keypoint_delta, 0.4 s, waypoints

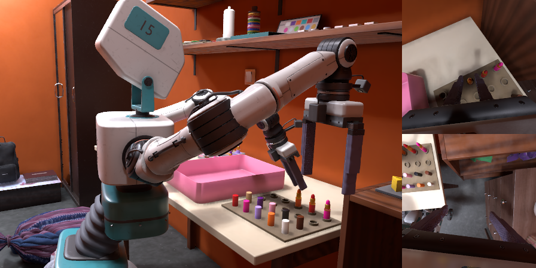R 270 216 721, 0 100 0, 30 0 -95, 128. L 343 368 1154, 49 87 11, 22 0 -98, 35. Base. Camera 463, 0 17 98, 100 -2 0

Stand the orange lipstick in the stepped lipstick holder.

R500500500 L500548500 B500500500
